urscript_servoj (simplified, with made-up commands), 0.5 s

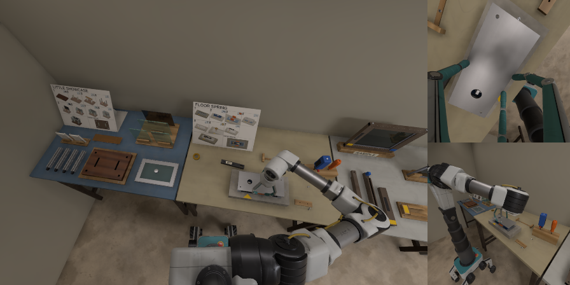R joints 40 70 -56 120 -111 86 56, 357 -282 98, 0 -1 -100, -99 17 0, 94, tips 0 -83 199, 25 29 198, -26 29 198. Torso joints 430. Base. Camera 49 -12 1158, 50 0 -87, -1 -100 -1
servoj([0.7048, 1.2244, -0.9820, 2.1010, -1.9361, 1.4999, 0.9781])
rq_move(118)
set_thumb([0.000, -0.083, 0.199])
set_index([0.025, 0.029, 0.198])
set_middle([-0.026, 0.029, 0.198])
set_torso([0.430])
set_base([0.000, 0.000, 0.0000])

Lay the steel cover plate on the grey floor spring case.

servoj([0.6634, 1.2122, -1.0025, 2.0798, -1.9862, 1.4460, 0.9838])
rq_move(139)
set_thumb([0.000, -0.048, 0.201])
set_index([0.013, 0.007, 0.193])
set_middle([-0.014, 0.008, 0.194])
set_base([0.000, 0.000, -0.0002])
